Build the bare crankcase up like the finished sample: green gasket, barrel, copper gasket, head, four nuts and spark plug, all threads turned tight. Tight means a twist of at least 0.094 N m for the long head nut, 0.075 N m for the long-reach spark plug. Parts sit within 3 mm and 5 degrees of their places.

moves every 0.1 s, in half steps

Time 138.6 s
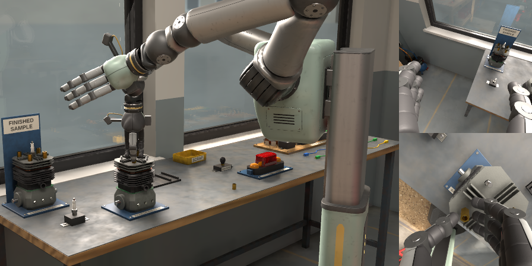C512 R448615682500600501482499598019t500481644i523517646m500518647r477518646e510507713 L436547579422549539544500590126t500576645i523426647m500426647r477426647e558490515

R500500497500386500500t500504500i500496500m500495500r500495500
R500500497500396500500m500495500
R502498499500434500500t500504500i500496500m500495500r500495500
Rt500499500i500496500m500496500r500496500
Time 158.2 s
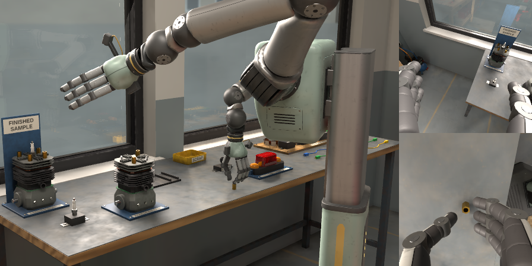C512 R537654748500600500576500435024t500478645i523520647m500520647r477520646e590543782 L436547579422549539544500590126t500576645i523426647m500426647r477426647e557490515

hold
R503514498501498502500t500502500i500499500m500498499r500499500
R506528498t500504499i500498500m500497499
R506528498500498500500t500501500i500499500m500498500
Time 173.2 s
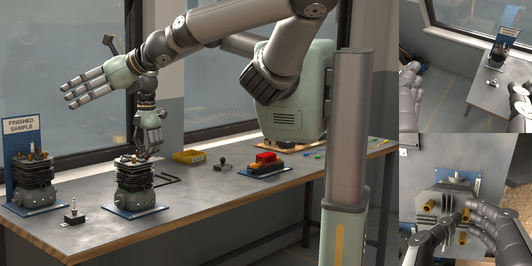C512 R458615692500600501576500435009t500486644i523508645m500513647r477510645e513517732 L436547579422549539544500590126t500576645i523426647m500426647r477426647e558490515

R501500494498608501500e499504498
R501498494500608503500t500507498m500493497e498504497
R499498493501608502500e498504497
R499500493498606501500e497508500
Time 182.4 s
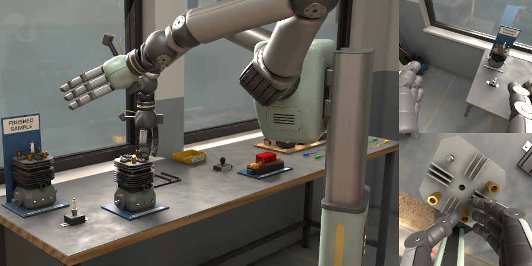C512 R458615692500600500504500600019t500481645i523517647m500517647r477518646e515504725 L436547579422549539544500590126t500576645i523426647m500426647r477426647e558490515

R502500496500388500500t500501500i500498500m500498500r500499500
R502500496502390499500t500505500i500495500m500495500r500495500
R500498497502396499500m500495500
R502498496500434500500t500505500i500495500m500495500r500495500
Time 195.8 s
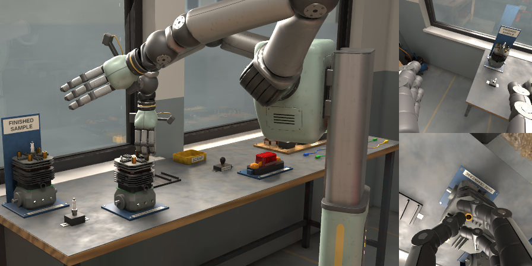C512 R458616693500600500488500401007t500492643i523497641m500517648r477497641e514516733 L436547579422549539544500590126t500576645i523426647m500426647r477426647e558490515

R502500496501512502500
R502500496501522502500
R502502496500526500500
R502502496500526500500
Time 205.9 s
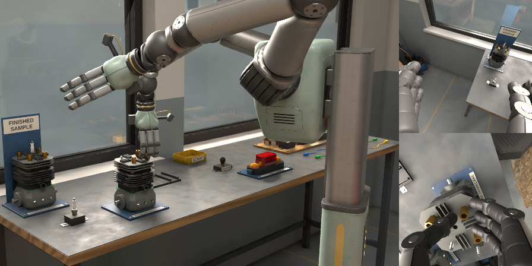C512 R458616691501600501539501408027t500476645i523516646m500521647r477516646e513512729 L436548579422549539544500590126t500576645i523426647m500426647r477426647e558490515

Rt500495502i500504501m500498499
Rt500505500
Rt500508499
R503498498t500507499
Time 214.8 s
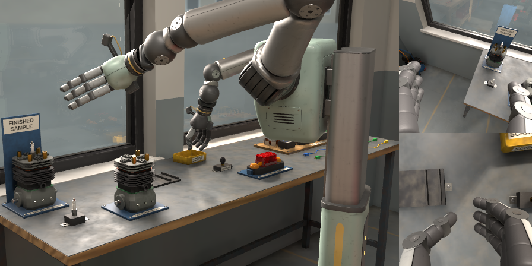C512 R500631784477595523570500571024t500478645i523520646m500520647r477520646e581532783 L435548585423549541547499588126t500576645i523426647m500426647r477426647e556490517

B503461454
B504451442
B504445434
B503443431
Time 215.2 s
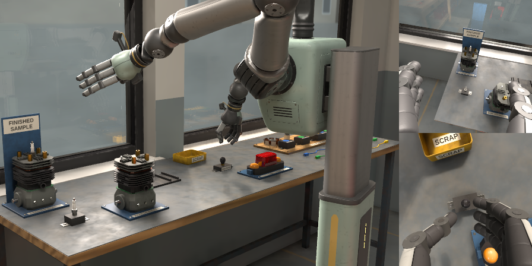C512 R537632819481595526582501557024t500478645i523520646m500520647r477520646e613533800 L437547635432549554562500578126t500576645i523426647m500426647r477426647e543489542

B502445433
R496496495 B502448437
B502456446
B503464457
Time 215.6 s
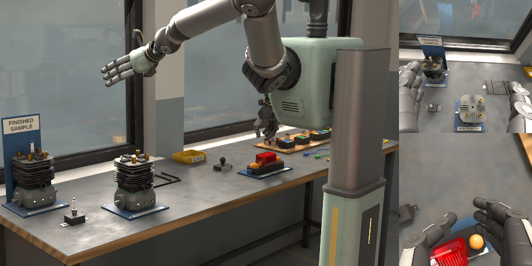C512 R578632844486595529591501542024t500478645i523520646m500520647r477520646e651533813 L447548681443549565575500566126t500576645i523426647m500426647r477426647e533489573

B502478474
B501491489
hold
hold
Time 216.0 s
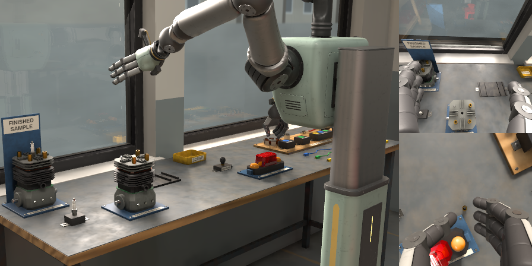C512 R586631847487595529592500539024t500478645i523520646m500520647r477520646e661533815 L449548688445549567577500564126t500576645i523426647m500426647r477426647e532489581

hold
hold
hold
hold
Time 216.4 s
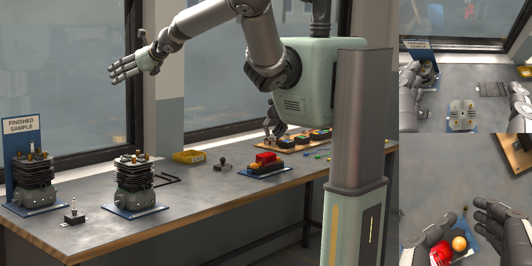C512 R586632848487595529592500539024t500478645i523520646m500520647r477520646e661533815 L449548689445549567577500563126t500576645i523426647m500426647r477426647e531489581

hold
hold
hold
R499514498496500498500
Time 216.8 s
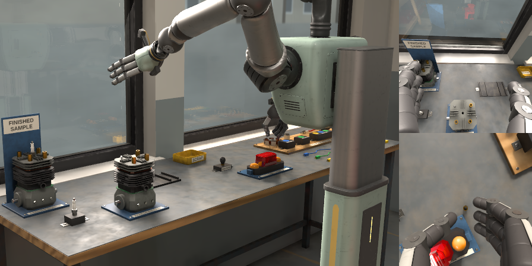C512 R586632847487595529592500539024t500478645i523520646m500520647r477520646e661533815 L449548688445549567577500563126t500576645i523426647m500426647r477426647e532489581

R499532498489500496500
R497554500477500490500
R494564499468498485500
R493568498465498485500
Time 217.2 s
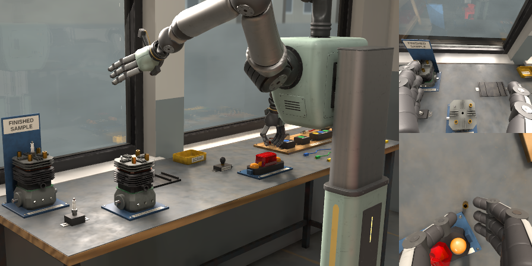C512 R585644847496599510592500539024t500478645i523520646m500520647r477520646e651535817 L449548688445549567577500564126t500576645i523426647m500426647r477426647e532489581

R494562499472500487500
R499546498485500494500
R503530498
R503514498500500500500
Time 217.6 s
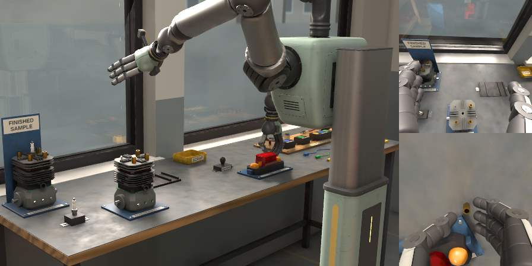C512 R585654847500600500592500539024t500478645i523520646m500520647r477520646e640541819 L449548688445549567577500563126t500576645i523426647m500426647r477426647e532489581

hold
R500498500
hold
hold
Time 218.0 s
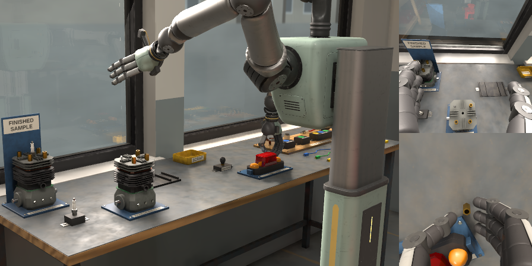C512 R584654847500600500592500539024t500478645i523520646m500520647r477520646e640541819 L449548688445549567577500563126t500576645i523426647m500426647r477426647e532489581

hold
R503498500
hold
R501498502
hold
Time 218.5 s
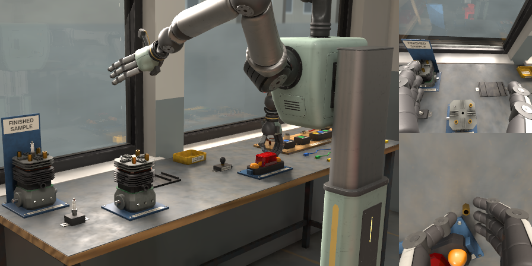C512 R585654847500600500592500539024t500478645i523520646m500520647r477520646e640541819 L449548688445549567577500563126t500576645i523426647m500426647r477426647e532489581

R502498499
hold
R503506498t500502499m500499499
R505522496500502500500t500504499i500499500m500497499r500499500
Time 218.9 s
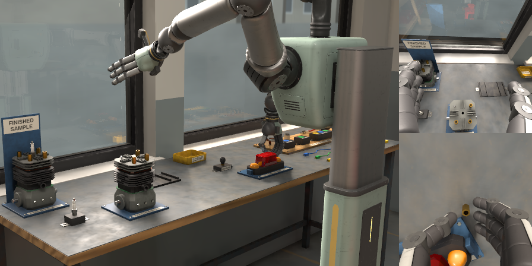C512 R585655847500600500592500539023t500479645i523520646m500519647r477520646e640541819 L449548688445549567577500563126t500576645i523426647m500426647r477426647e532489581

R506530498t500502500m500499500
R503524498t500502500m500499500
R502512499t500502500i500499500m500499500r500498500
Rt500499500m500500501r500499500
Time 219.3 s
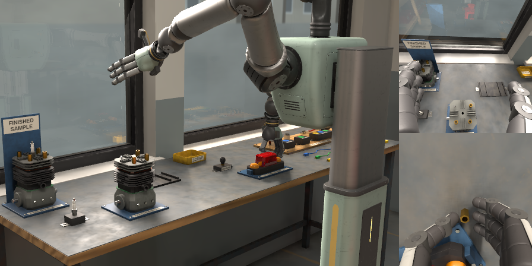C512 R585660847500600500592500538019t500481645i523519646m500518646r477519646e639544819 L449548688445549567577500563126t500576645i523426647m500426647r477426647e532489581

Rt500499500m500501500
Rt500501500i500499500m500499500r500499500
Rt500505500i500496500m500495499r500495500
Rm500495500
Ri500496500m500495500r500495500
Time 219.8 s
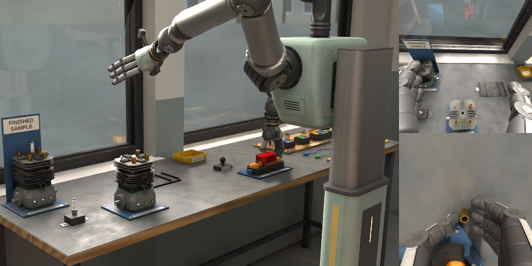C512 R585660847500600500592500538014t500483645i523516646m500515646r477515647e639544819 L449548688445549567577500563126t500576645i523426647m500426647r477426647e532489581

Rt500504500i500496500m500496500r500496500
Rt500501500i500501500m500499500r500500501
Rt500503499i500499500r500499500
Rm500499499
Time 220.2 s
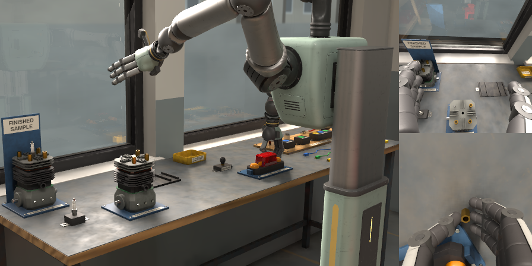C512 R585660847500600500592500538011t500485645i523515646m500514647r477513647e639544819 L449548688445549567577500563126t500576645i523426647m500426647r477426647e532489581

Rt500503499i500498500m500497499r500498499
hold
hold
R502478499
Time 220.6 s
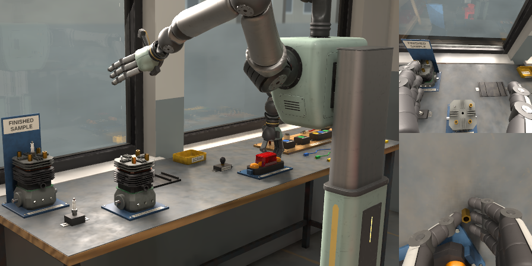C512 R585660847500600500592500538010t500486645i523513646m500514647r477511646e639544819 L449548688445549567577500563126t500576645i523426647m500426647r477426647e532489581

R500456497502500503500
R498430494515496509500m500496499e546460497 Le496500501
R498412488530488512500
R491396479545480518500
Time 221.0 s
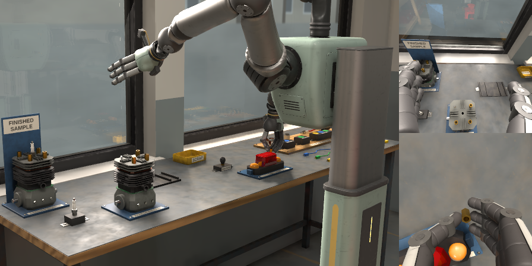C512 R585646846495599511591500542010t500486645i523513646m500514647r477511646e649536818 L449548689445549567577500563126t500576645i523426647m500426647r477426647e532489581

R479390471552474520500
R465390459538470513500
R451400452520468502500
R438412445510466497500e467456503
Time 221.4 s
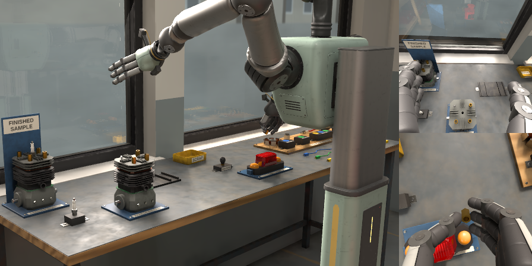C512 R577623839480591535580495560010t500486645i523513646m500514647r477511646e660530815 L450548688445549567577500563126t500576645i523426647m500426647r477426647e532489581

R430422438502466493500e444450507
R428430435487468487500e425448506
R425432432478470482500e407444502
R430436435475476479500e399444496
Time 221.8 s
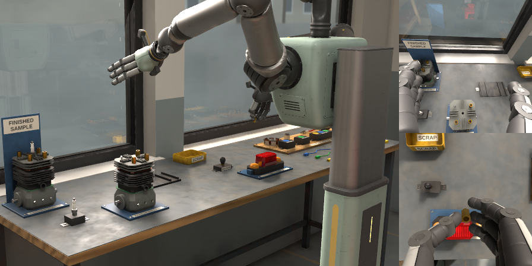C512 R561608825480595524562493578010t500486645i523513646m500514647r477511646e645519816 L449548688445549567577500563126t500576645i523426647m500426647r477426647e532489581

R441444445477482480500e405438487
R456454461484490487500e431448484
R476468476493496495500
R493482488
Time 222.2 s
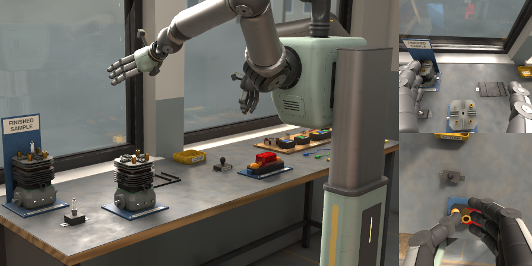C512 R551598816488599512555497584010t500486645i523513646m500514647r477511646e631509813 L449548688445549567577499563126t500576645i523426647m500426647r477426647e532489581

hold
hold
R501500502
B500501501
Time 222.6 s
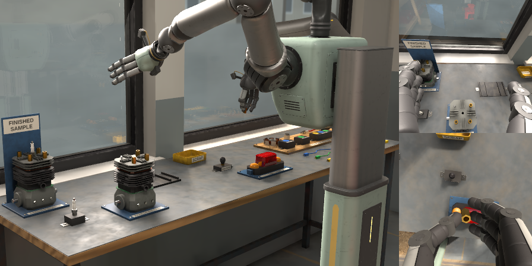C512 R551597816488599511555497584010t500486645i523513646m500514647r477511646e630508813 L449548688445549567577500563126t500576645i523426647m500426647r477426647e532489581

B500508509
B499521524
B497536541
B495547555
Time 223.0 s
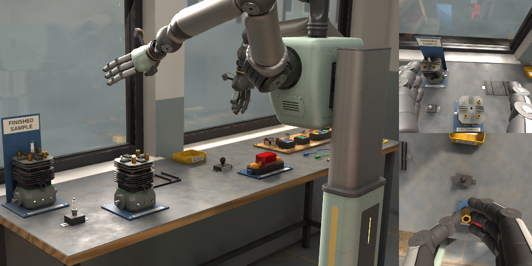C512 R537598807487599509549498587010t500486645i523513646m500514647r477511646e616508808 L445547674440550563573501569126t500576645i523426647m500426647r477426647e533489570

B494553562
B494554562
B495551558
B496541548
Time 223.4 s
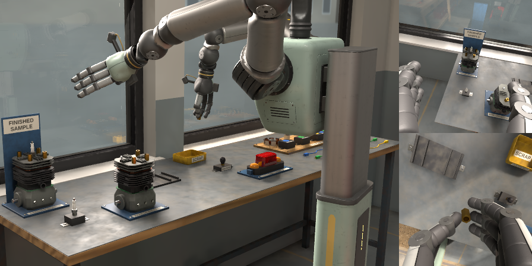C512 R499597772486599508532497595010t500486645i523513646m500514647r477511646e578508789 L432548623430550551559499581126t500576645i523426647m500426647r477426647e541489540

B497529534
B498515518
B501509511
B504516519
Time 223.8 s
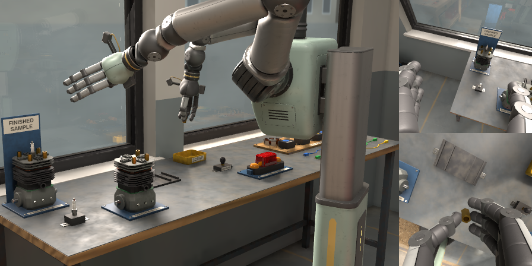C512 R488597758485599507525497597010t500486645i523513646m500514647r477511646e565508780 L433547605426549546553500585126t500576645i523426647m500426647r477426647e547489529

B508531536
B510544551
B512553561
B512555563
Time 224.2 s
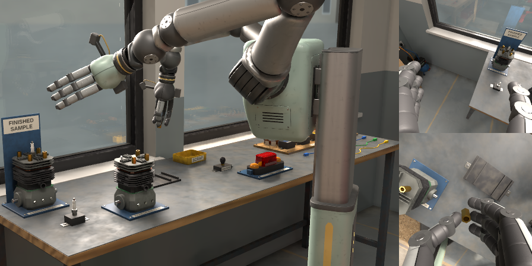C512 R461597729484599504511497599010t500486645i523513646m500514647r477511646e533507761 L427548570421550535540500591126t500576645i523426647m500426647r477426647e552490511

B511551559
B509543550
B506530536
B503515520
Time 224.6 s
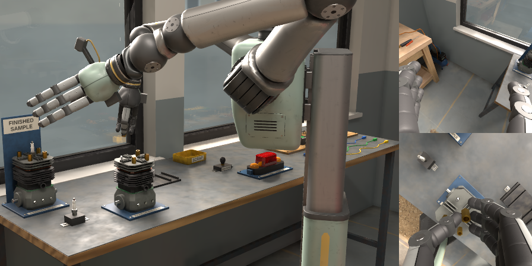C512 R438597694484599503496497600010t500486645i523513646m500514647r477511646e506508738 L429548531416549523526499596126t500576645i523426647m500426647r477426647e562489493

hold
hold
hold
hold
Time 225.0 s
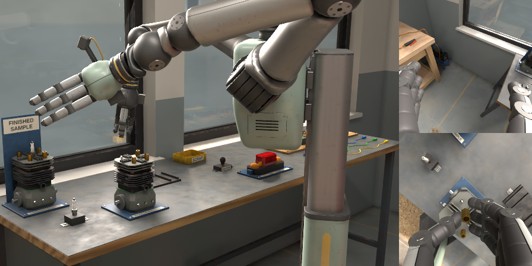C512 R438597694484599502495498600010t500486645i523513646m500514647r477511646e504508737 L430547531416549522525500597126t500576645i523426647m500426647r477426647e562489492

hold
hold
hold
hold
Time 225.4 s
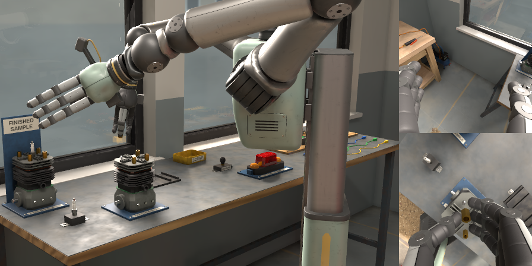C512 R437597692484599502495497600010t500486645i523513646m500514647r477511646e503508736 L430548529416549522525500597126t500576645i523426647m500426647r477426647e562490491

hold
R503502498500498500500
R501514494501490494500
R500528490501478489500
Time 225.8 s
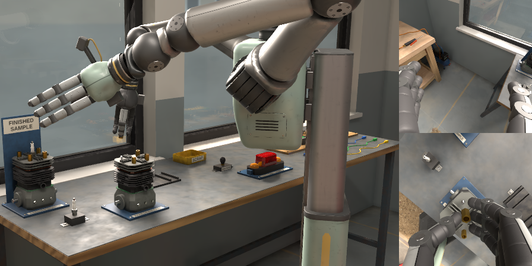C512 R437598692485599502492497600010t500486645i523513646m500514647r477511646e503508736 L430547530416549522525500597126t500576645i523426647m500426647r477426647e562490491

R498540491502466483500
R498544494501460479500
R501542494500468484500
R502536496499482493500
